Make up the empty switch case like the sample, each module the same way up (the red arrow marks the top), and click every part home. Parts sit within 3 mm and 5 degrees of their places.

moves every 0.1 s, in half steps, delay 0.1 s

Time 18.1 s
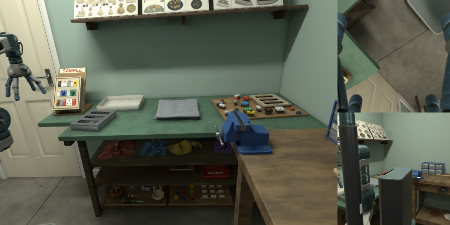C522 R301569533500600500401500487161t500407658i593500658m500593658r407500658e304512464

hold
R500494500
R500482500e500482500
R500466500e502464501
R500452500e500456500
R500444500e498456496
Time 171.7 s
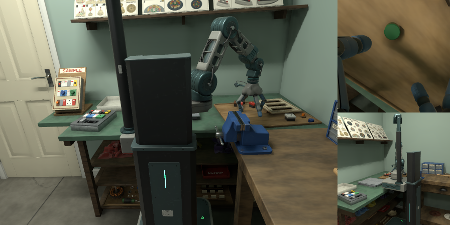C522 R609613546501600500600499505090t500446657i624500638m500554657r377500639e561500519

R435502559
R454504538
R476506521
R491506507
R500504500
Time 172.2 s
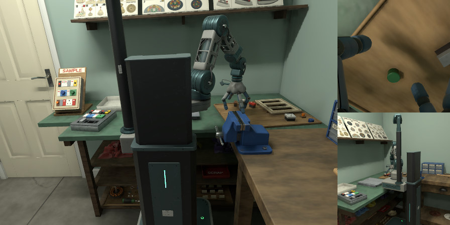C522 R596614557501600500600499505090t500446657i624500638m500554657r377500639e556499524

hold
R500500500
hold
hold
R500508500
R500518500
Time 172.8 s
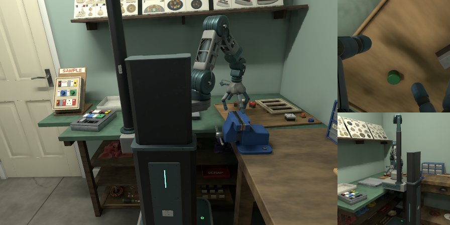C522 R596615557500600500600500505090t500446657i624500638m500554657r377500639e557499524

R498528499499498502500
R498534499
R500536500
R498534499
R487520499
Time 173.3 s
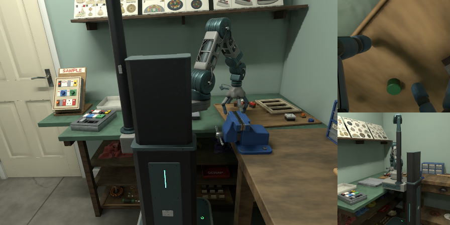C522 R596623557499600499600501506090t500446657i624500638m500554657r377500639e561502528

R473506498
R466500499
R462500498
R460500497t500495500
R458500496t500494501
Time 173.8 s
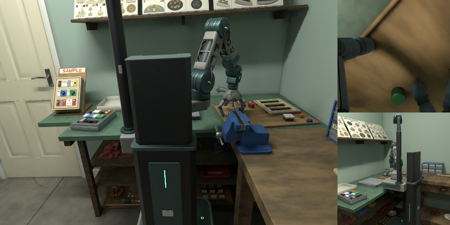C522 R590625557500600500600500505086t500449657i624500638m500554657r377500639e559501529

R457500498
R459500499t500493501
R460502497
R460502497t500493500
R458502496
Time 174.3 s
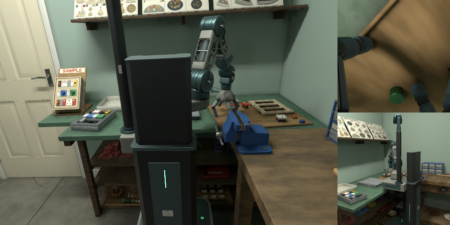C522 R580625556500600500600500505088t500447657i624500638m500554657r377500639e553499529

R457500498
R459500499e483494493
R462500498e487496490
R474500497e492498490
R485500498e495498493
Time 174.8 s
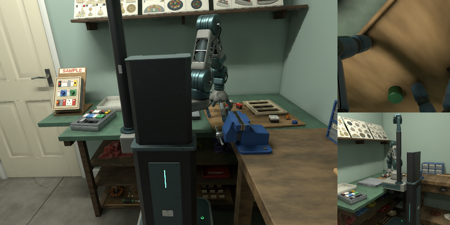C522 R569625556500600500600500506090t500445657i624500638m500554657r377500639e548497527

R494494499e497498489
R498482499e495494481
R502456501t500496501e484488456
R504438500t500501500e476486437
R503452499t500504500e484492451
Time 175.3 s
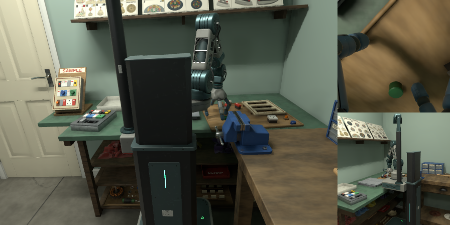C522 R568620556500600500600500506094t500441658i624500638m500554657r377500639e546496522

R500480500e497498477
R501496503t500503500e501500494
hold
hold
hold
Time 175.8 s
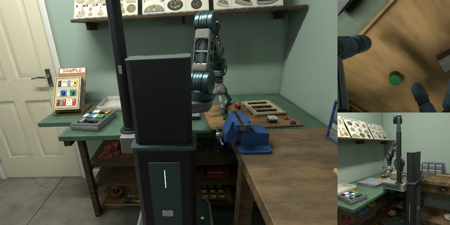C522 R568614556500600500600500506090t500445658i624500638m500554657r377500639e544495515

R502482501t500503500m500496500
R503464506500494500500t500509498i498500502m500487498r502500502
R513460533498472499500t500504499i499500500m500493499r500500499
R523470564496450500500t500499500i500500499m500502500
R533484591496434500500i501500499m500506501
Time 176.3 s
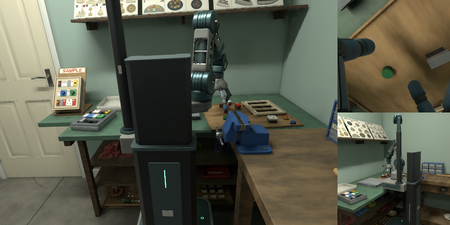C522 R571606563500600498597500525078t500450657i623500639m500547656r377500639e544495516

R537496603497426498500
R540500607497426498500
R540502607498426496500
R538510601499428495500
R534520589499434495500
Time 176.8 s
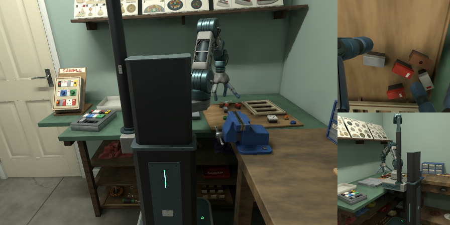C522 R582607591504600496558501582084t500448657i624500638m500551657r376500638e551503539

R521536559500452496500e517538550
R510546527502474497500
R504532505501490498500
R499516502
R499504502501500498500
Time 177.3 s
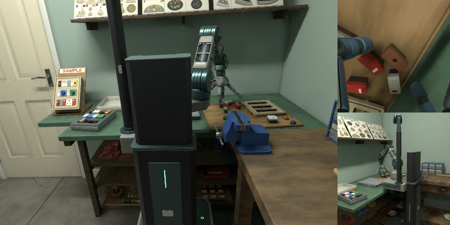C522 R585615599506600496536501593084t500448657i624500638m500551657r376500638e554510548

hold
hold
hold
R500520500502500501500t500506500m500494500
R501536498502502501500t500512500m500488500
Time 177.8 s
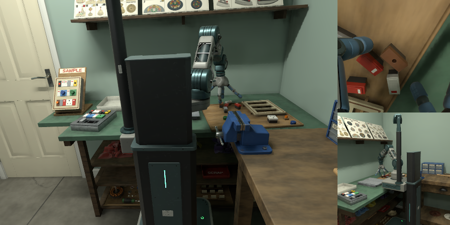C522 R585616599506600497536500593082t500450657i624500638m500551657r376500638e554510548

R501532498t500512500
R500518500t500512500m500488500
Rt500512500m500489500
R500502500t500511500m500489500
Rt500503499m500495499
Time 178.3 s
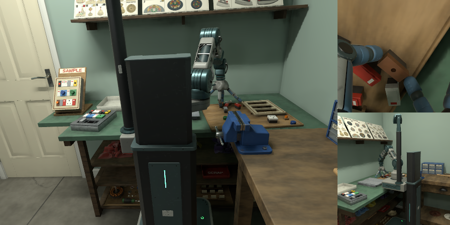C522 R585621599506600498537500593048t500468657i624500638m500534657r376500638e555512550

Rt500511495i495500504m500482493r502500502
Rt500520490i493500506m500469484r505500505
Rt500526487m500462478r507500506
R500498500i493500505r507500506
R500488500t500524488i493500505r507500506
